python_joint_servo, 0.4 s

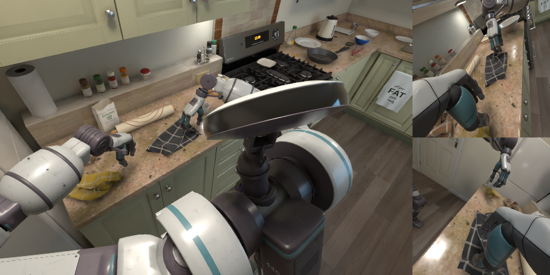R joints 75 50 -47 99 98 -83 -51, 667 -213 1004, -1 -1 -100, -3 100 -1, 53, tips 21 21 153, 30 95 155, 6 95 155. L joints 114 67 -95 126 77 -51 19, 601 175 1058, 1 0 -100, -71 71 -1, 38, tips 21 -29 153, 30 -87 155, 6 -87 154. Torso joints 488. Base. Camera -66 287 1796, 55 -45 -71, -60 -80 4
right.servo_j([1.316, 0.875, -0.827, 1.735, 1.716, -1.452, -0.896])
right.gripper.move(0.053)
right.move_thumb(0.021, 0.021, 0.153)
right.move_index(0.030, 0.095, 0.155)
right.move_middle(0.006, 0.095, 0.155)
left.servo_j([1.988, 1.161, -1.650, 2.206, 1.349, -0.899, 0.331])
left.gripper.move(0.038)
left.move_thumb(0.021, -0.029, 0.153)
left.move_index(0.030, -0.087, 0.155)
left.move_middle(0.006, -0.087, 0.154)
torso.move(0.488)
base.move(0.000, 0.000, 0.000)

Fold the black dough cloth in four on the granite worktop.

right.servo_j([1.246, 0.868, -0.845, 1.708, 1.674, -1.407, -0.978])
right.move_middle(0.006, 0.095, 0.154)
